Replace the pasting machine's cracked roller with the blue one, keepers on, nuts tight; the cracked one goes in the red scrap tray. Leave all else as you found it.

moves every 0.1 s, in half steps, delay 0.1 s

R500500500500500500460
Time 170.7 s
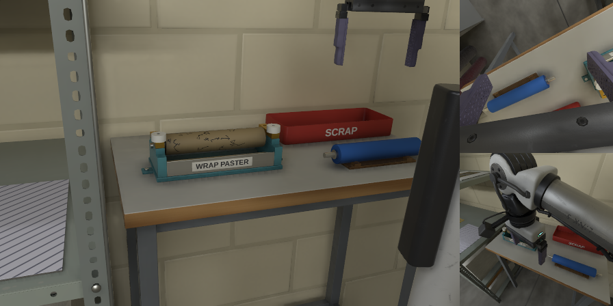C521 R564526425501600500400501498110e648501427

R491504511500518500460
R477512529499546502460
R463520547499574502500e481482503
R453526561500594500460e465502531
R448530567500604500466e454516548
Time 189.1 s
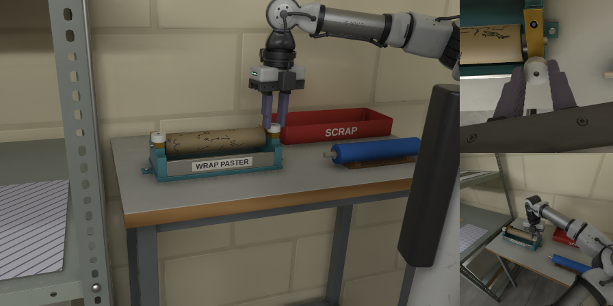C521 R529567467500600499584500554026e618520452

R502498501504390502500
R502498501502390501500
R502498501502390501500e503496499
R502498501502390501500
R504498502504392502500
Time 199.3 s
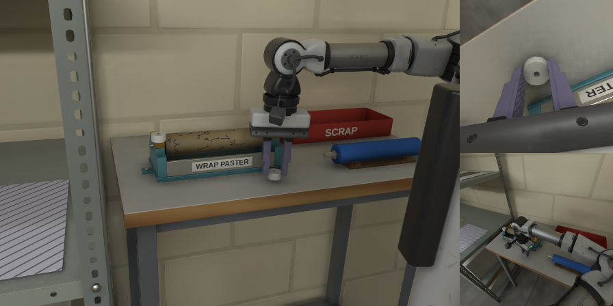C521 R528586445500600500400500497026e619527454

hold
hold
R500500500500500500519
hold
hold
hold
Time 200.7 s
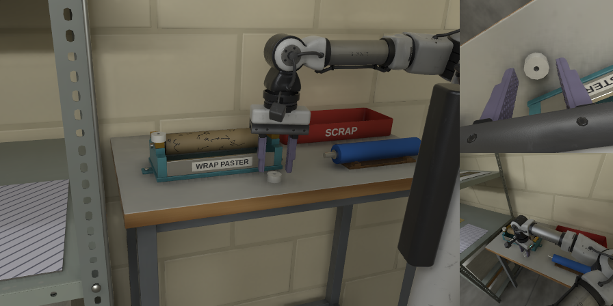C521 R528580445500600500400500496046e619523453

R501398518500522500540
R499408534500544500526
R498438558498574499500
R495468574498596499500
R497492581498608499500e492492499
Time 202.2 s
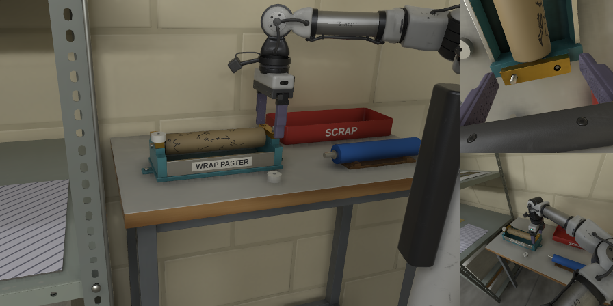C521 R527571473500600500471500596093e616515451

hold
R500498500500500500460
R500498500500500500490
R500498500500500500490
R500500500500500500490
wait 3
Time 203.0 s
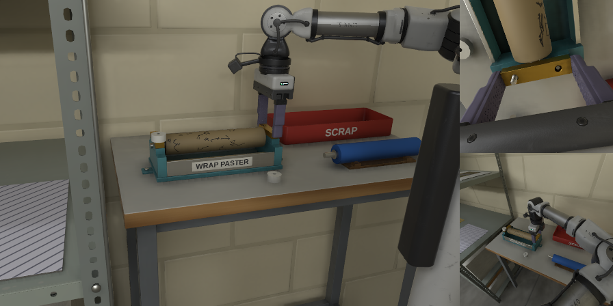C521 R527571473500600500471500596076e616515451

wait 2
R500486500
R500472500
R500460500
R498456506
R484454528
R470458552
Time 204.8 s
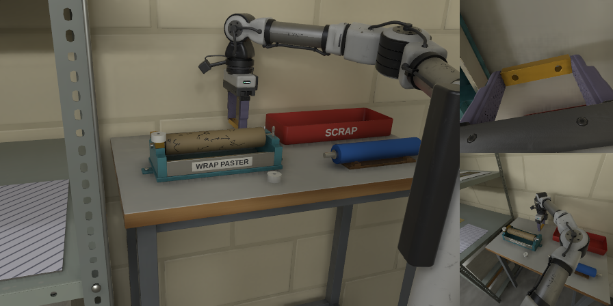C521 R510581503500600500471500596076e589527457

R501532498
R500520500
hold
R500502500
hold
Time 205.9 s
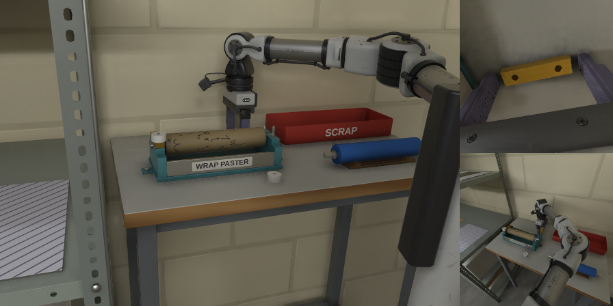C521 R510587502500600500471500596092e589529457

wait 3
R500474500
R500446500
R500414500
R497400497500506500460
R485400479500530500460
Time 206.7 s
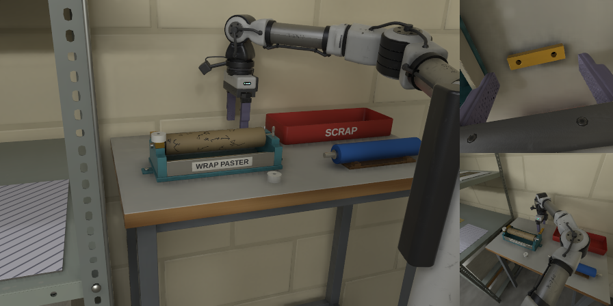C521 R510572502500600500472500596092e588522456

R468414457498560499460
R454442438498588499464
R446468428498604499500
R443486422498610499500
R443490422498614499500
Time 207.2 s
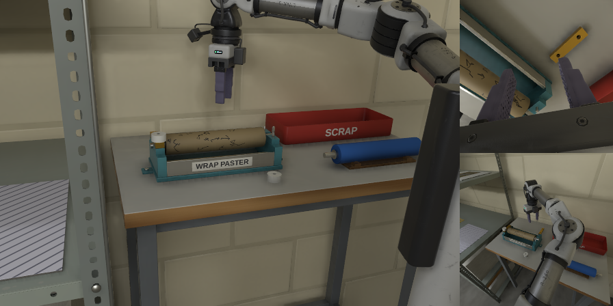C521 R498558487500600500546500589050e581512451

R443490422498614499500
R442488422498614499500e461484484
R443488422498614499500e460494488
R443488422498614499500e457504489
R443488422498614499500e453508487
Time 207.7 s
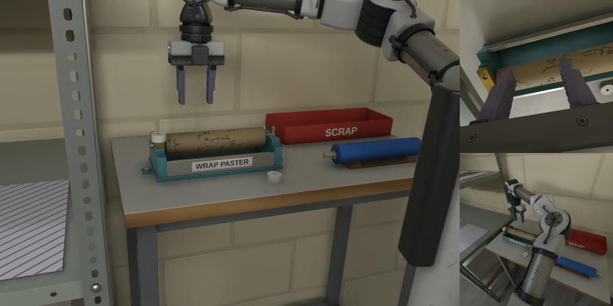C521 R485555469500600500598500517050e574508448

R443488422498610499500e450506484
R450490432498598499500e456496482
R459490446498580499500
R478494469500548500500
R491498490
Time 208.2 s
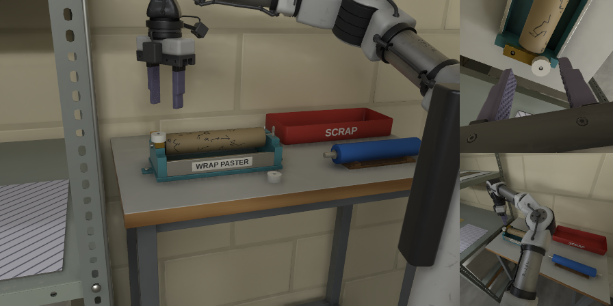C521 R472552451500600500577500436050e561507443

R500502500
R499502502497500501500
hold
R500500500500500500500
R501504498500502500500
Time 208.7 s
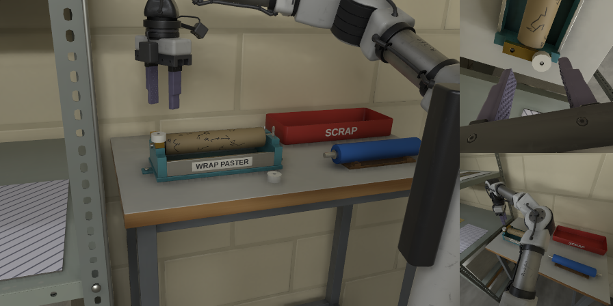C521 R471552451500600500576500435050e561507443

R496526490500514500500
R491548481500524500500e493534512
R488558478500524500500e492540514
R492554484500518500500e495532511
R497540492500510500500
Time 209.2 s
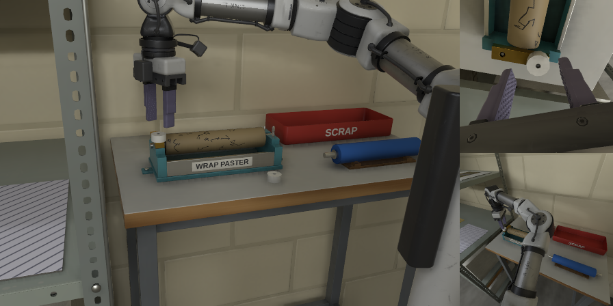C521 R470562448500600500566500425050e560512445

R499528497
R500514500
R500506500
hold
R500500500500500500460
R500500500500500500460
R500500500500500500460
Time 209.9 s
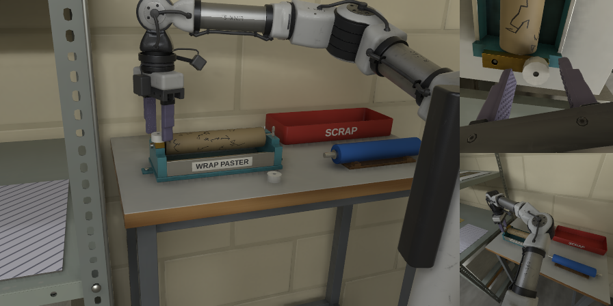C521 R469567447500600500564500423050e560515446

hold
R500500500500500500460
R500500500500500500471
hold
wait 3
R500498500500454500500
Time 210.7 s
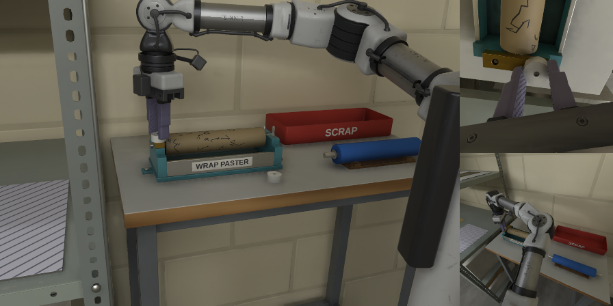C521 R469567447500600500564500423026e560515446

R500498500500408500500
R500498500502386501500
R500498500501386503500
R502498501501386503500
R502498501501384503500
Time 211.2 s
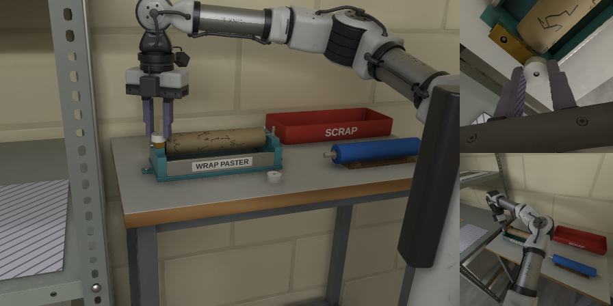C521 R469567447501600500600499494026e559519447

R502498501503384503500
R502498501503386503500
R502498501501386503500
R502498501501386503500
R502496501501384503500
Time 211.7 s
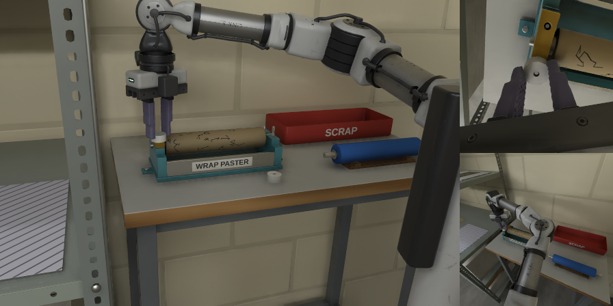C521 R469567447500600500557500582026e559523448

R502496501502384501500
R502496501502386501500
R504496502502386501500
R504496502503384503500
R503496503503384503500
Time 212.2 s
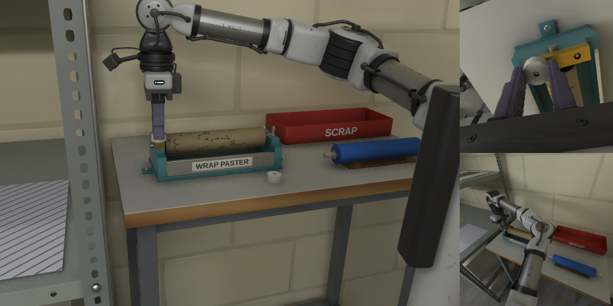C521 R469567447500600499468501595026e559525449

R503496503504386502500
R503496503504386502500
R501496503504386502500
R501496503504386502500
R501496503503384503500
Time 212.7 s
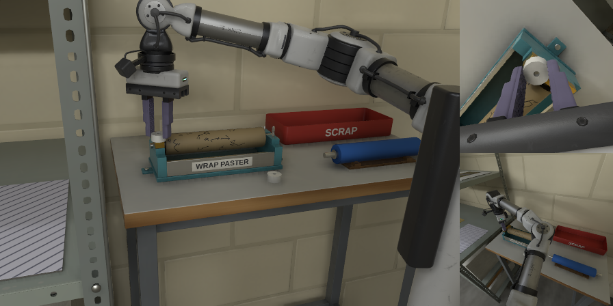C521 R469567447501600499401501512026e558528449

R501496503503384503500
R501496503503386503500
R501496503503386503500e508490501
R501496503503386503500
R501496503503392503511
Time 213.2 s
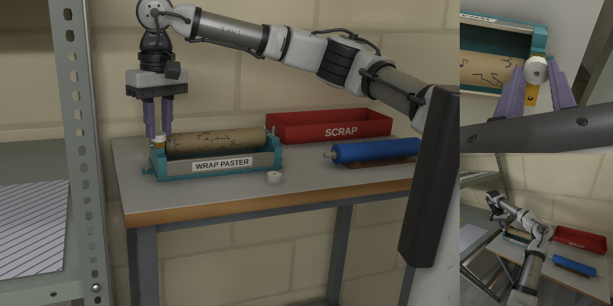C521 R469567447501600500431500428026e558528449

R501496503502430501500
R501496503502472501500
hold
R500500500500508500500
R498500499500544500500
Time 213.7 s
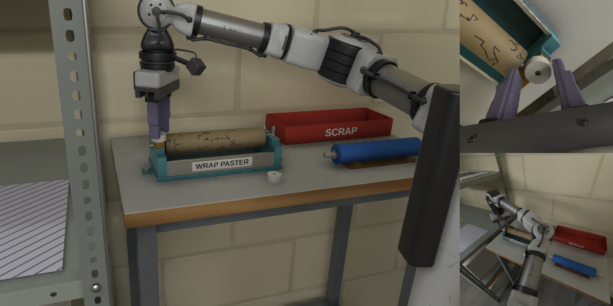C521 R470567447500600500475500403037e558528449

R498500499498584499500
R500498500498604499500
R500498500498610499500
R500498500498610499500
R500500500498610499500
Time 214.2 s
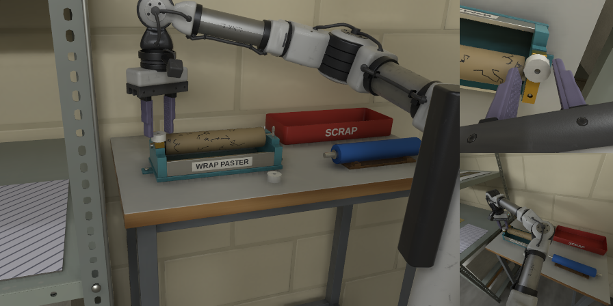C521 R469567447500600500420500440037e559526449

R500500500498610499500
R501500498498610499500
R500500500498610499500
R500500500498610499500
R500500500498608499500
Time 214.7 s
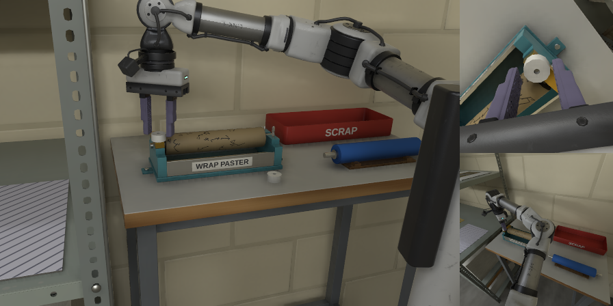C521 R469566447500600500410500543037e559523448

R500500500498608499500
R500500500498610499500
R500500500498610499500
R502502501499610497500
R502500501499610497500
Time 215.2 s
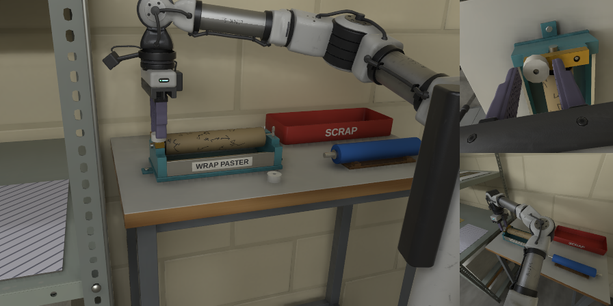C521 R469566447500600500485500599037e560519447

R500500500498610499500
R498500499498610499500
R501502498498610499500
R500502500499608497500
R500502500499608497500
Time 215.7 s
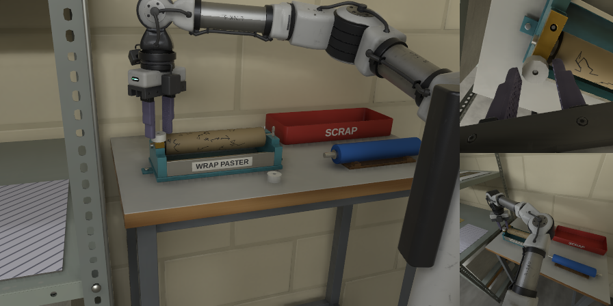C521 R469567447500600500574500567037e560515446

R500502500499610497500e501496498
R500502500500610500500e501504503
R500502500500602500500
R500500500500566500500
hold
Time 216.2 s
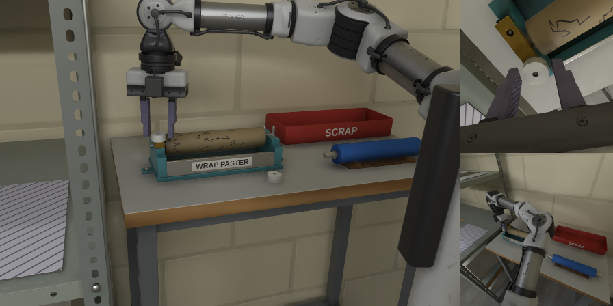C521 R469567447500600500598500480037e561513446

R500500500500504500500
R500500500498500499463
R500500500
R500500500500500500500
hold
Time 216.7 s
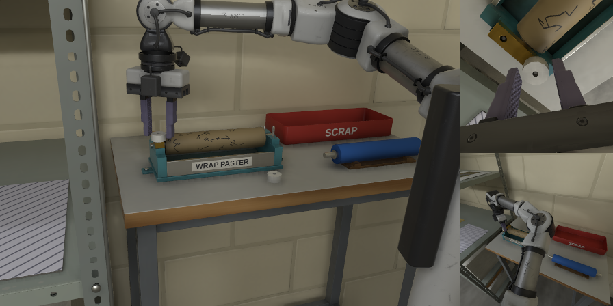C521 R469567447500600500597500476037e560513446

hold
hold
hold
hold
R502500501500492500500
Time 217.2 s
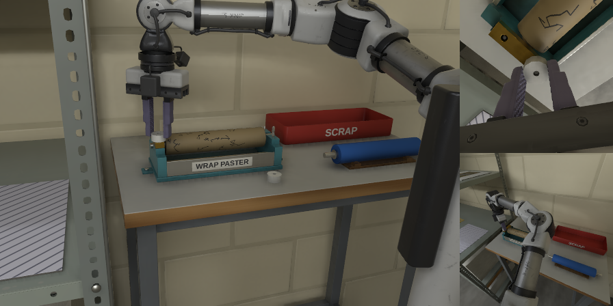C521 R469567447500600500597500476026e560513446

R502500501500456500500
R502500501502416501500
R502500501502396501500
R502500501502390501500
R502498501502390501500
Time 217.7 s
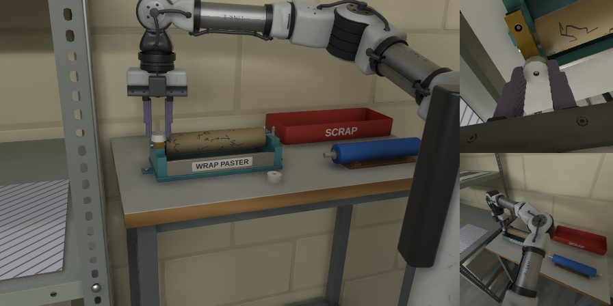C521 R469567447500600500594500533026e560517447

R502498501502388501500
R502498501501388503500
R502498501501390503500
R502498501501390503500
R502498501502390501500
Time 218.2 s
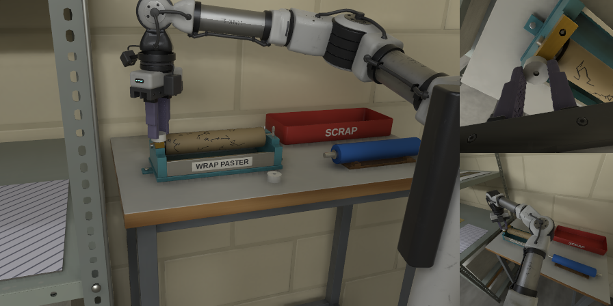C521 R469567447500600499534500594026e560520448

R502498501504388502500
R502498501504388502500
R502498501504388502500
R502498501504390502500
R502498501503390503500
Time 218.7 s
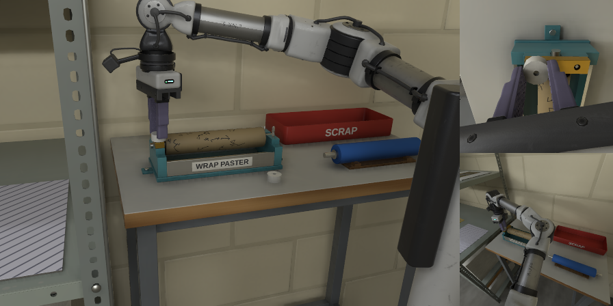C521 R469567447500600499441501581026e559523448

R502498501501390503500
R502498501502388501500
R501498503504388502500
R501498503503388503500
R501498503503390503500
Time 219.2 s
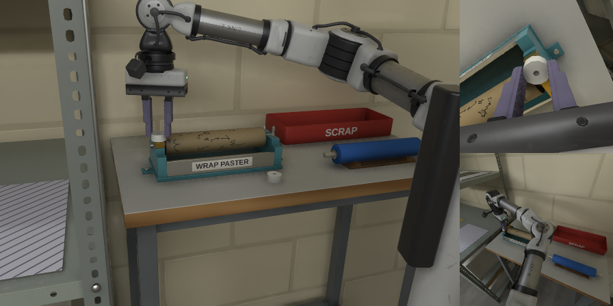C521 R469567447501600500401501486026e558526449

R501498503501390503500
R501498503502390501500
R501496503502390501500
R501496503501396503500
R501496503501432503500
